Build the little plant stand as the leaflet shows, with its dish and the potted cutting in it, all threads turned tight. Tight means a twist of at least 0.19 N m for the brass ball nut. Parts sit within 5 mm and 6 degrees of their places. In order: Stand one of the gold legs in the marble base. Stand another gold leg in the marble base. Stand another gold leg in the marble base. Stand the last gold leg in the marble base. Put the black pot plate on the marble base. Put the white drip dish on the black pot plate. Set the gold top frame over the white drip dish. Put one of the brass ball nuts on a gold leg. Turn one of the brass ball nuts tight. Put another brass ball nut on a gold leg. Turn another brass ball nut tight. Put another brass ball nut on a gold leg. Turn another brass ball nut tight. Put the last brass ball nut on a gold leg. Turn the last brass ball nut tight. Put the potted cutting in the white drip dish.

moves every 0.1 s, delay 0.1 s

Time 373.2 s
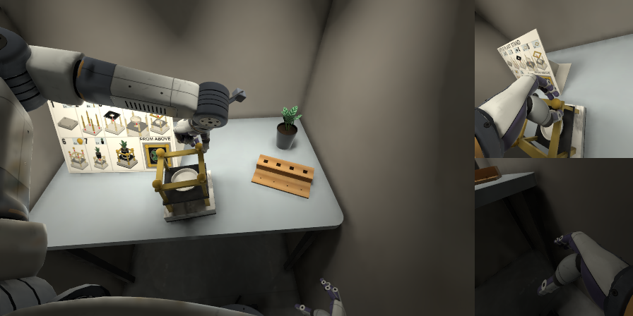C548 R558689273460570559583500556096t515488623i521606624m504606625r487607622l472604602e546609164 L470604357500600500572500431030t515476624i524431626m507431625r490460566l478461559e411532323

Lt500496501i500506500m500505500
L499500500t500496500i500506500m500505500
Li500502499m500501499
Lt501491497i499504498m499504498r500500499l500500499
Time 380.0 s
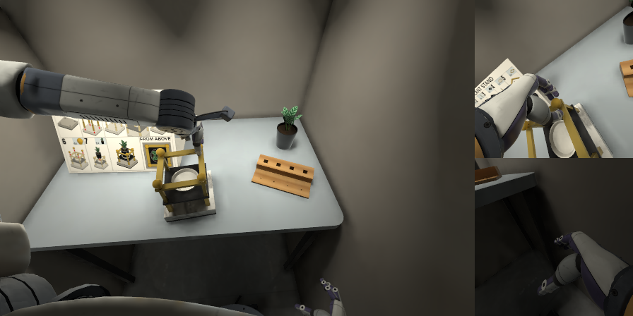C548 R558689273460570559583500556096t515488623i521606624m504606625r487607622l472604602e546609164 L469604357501600500525500403031t515476625i523431626m506431626r490460566l479461559e397532315

L501500500500458501500e537499519
L500500499499471501500
L500500499499486501500
hold
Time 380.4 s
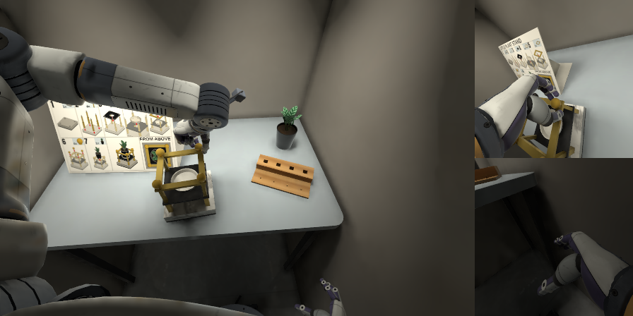C548 R558689273460570559583500556096t515488623i521606624m504606625r487607622l472604602e546609164 L469604357500600501576500435031t515476625i523431626m506431626r490460566l479461559e411532323

hold
L499500500t500494500i500506500m500506500
hold
L499500501t500494500i500505500
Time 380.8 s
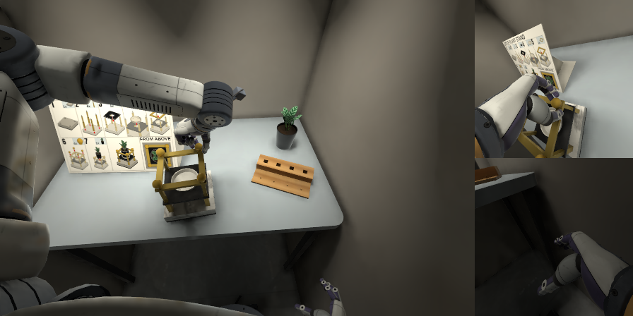C548 R558689273460570559583500556096t515488623i521606624m504606625r487607622l472604602e546609164 L469604357500600500578500438025t515473625i523434626m506434626r490460566l479461559e413532324

L500500500500502500500t501492498i500504499m500504498r500500499l500499500
L500500500500509500500t501488496i499505498m500505497r500500497l501499498
L500500500500520500500t501491497m500504498
L499500500500534499500t500491498i499506499m500505499r500500497l501499497e472497485
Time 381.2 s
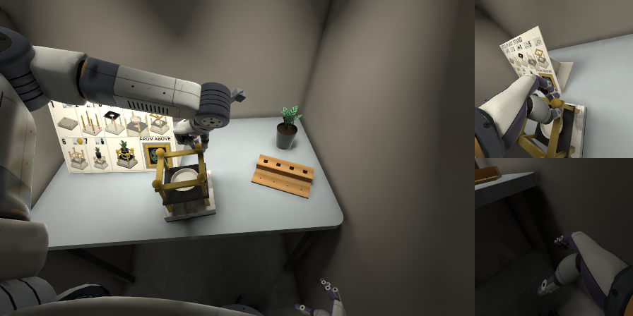C548 R558689273460570559583500556096t515488623i521606624m504606625r487607622l472604602e546609164 L469605357499600500572500431018t516469624i523436625m506437625r490460564l479461558e411532323

L499500500500546499500t500487496i499507498m500506498r500500497
L499500500500552500500t501485496i499508498m500507498l500500498
L499500500500553500500t500486496i499506498m500506498r500500497l500500498e456507470
L499500500500552500500t500488497m500505499l500500498
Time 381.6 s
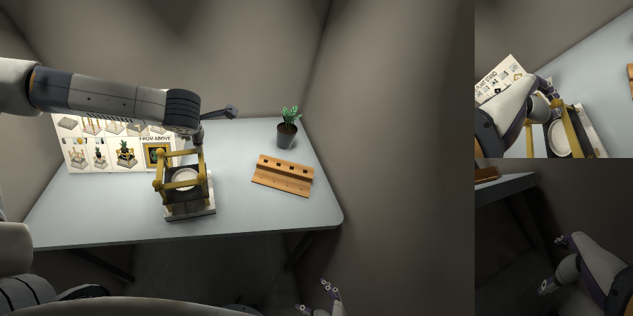C548 R558688273460570559583500556096t515488623i521606624m504606625r487607622l472604602e546609164 L469604357499600500504500400017t516469624i523437625m506438625r490460560l479460555e392533312

L499500499500551499500t500491498i500504499m500503499r500499497l500499498
L499500500500545499500t499492498l500499498e476505477
L499500500500539499500t499494498i500503499m500503499l500499498
L500500500499536500500t499496499m500502499r500498499
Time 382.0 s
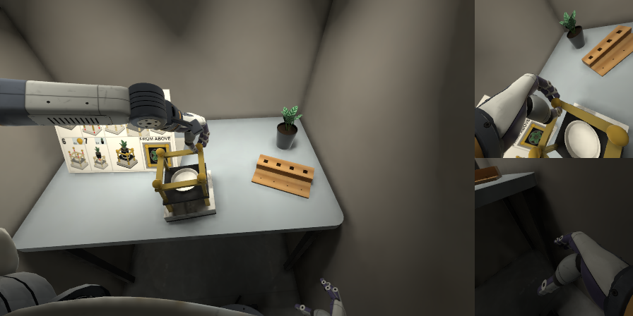C548 R558688273460570559583500556096t515488623i521606624m504606625r487607622l472604602e546609164 L469604357499600500447500415017t516469624i524436625m506437625r490459558l478459553e383535304

L500500500499535499500t499497499r500499500l500500501
L500500500500534499500t499496499m500503499r500500501e497513500
L500500500500534499500t500493498i499504499m500504499e499523504
L500500500500538500500t500492498r499500500l501500500e503531509
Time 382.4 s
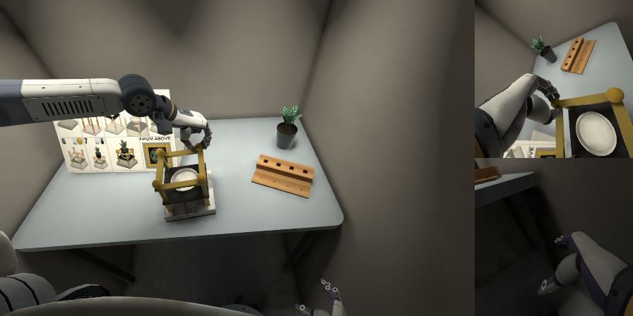C548 R558688273460570559583500556096t515488623i521606624m504606625r487607622l472604602e546609164 L469604357499600500413500452018t515470624i524437625m506437625r490458558l478459553e381538302

L499500500500542500500r499499499l501500499e509532514
L499500500500546500500
L500500500500549500500r500499499
L500500500500552500500
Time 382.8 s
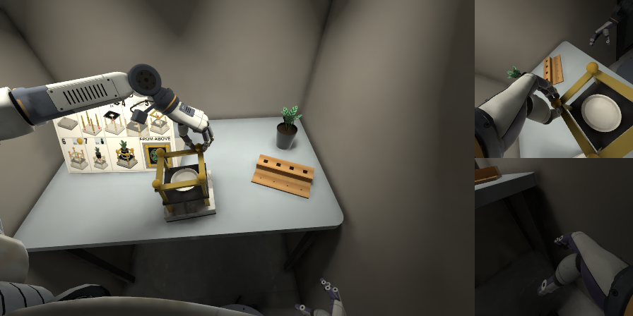C548 R558689273460570559583500556096t515488623i521606624m504606625r487607622l472604602e546609164 L469604357499600500402499521018t515469624i524436625m506437625r490458557l479459552e387550310

L500500500500554500500t500494498l500500499e538504531
L501500500500553500500
Re500500499 L501500500500553501500e544495527
L500500500500553501500t500492498e543493523
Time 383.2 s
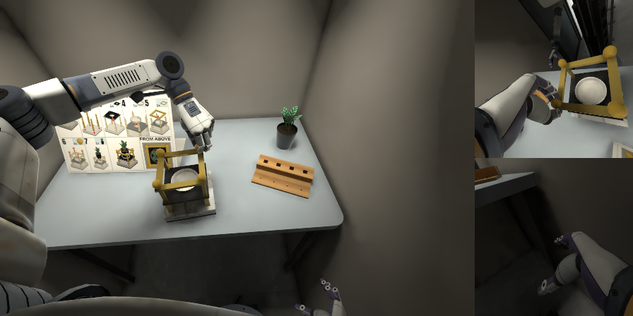C548 R558689273460570559583500556096t515488623i521606624m504606625r487607622l472604602e546609164 L469605357501600500438500578018t515470624i523437625m506438625r490457557l478459551e399552319

L500500500500553501500t500491498
L500500500500550501500i500504499r500500499e535491514
L500500500500541501500e528480509
L500499500501529501500t499491498l500499500e520475505
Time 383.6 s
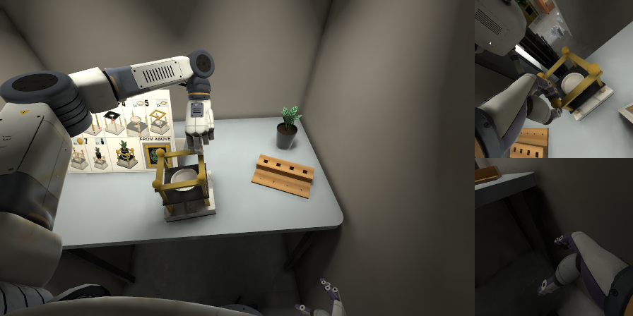C548 R558689273460570559583500556096t515488623i521606624m504606625r487607622l472604602e546610164 L469605357501600500507500600018t516470624i524437625m506437625r490457557l478459551e415550327

L500499500501514501500
Lt499492498
Lt499494498i499503499
Lt499495499m500502499r500500501l501501501
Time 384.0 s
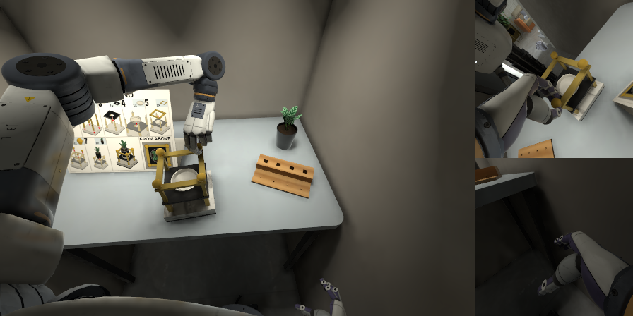C548 R558688273460570559583500556096t515488623i521606624m504606625r487607622l472604602e546609164 L469604357500600500525500597018t515469624i524437625m506437626r490457556l478458551e421543328

L500500500500498500500t500497499i500501499m500501499
L500500500500495500500t500499500i501500500m500501500r500500499l500499500
L500500500500487500500t500502500i500498500m500498500r500500499l500499499
L499500500500475500500t500504500i500496500m500496500
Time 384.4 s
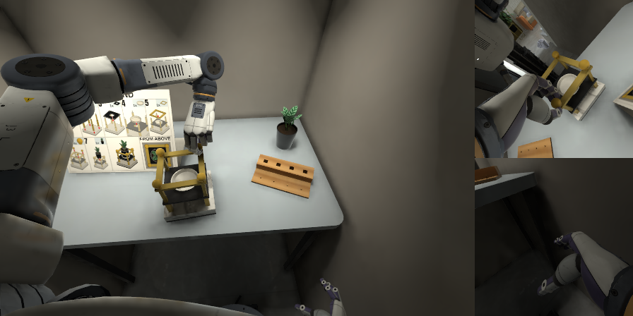C548 R558688273460570559583500556096t515488623i521606624m504606625r487607622l472604602e546609164 L469605357500600500520500598019t515470624i525436625m506436626r490457557l478458552e420543328

L499500500500462500500t500505500i499495500m500494500r500501502l500501501e477501492
L499500500500453500500l500501503
L499500500500447500500m500498500r500502506l501502505e460501482
L499500499500445499500r500501504l501503504
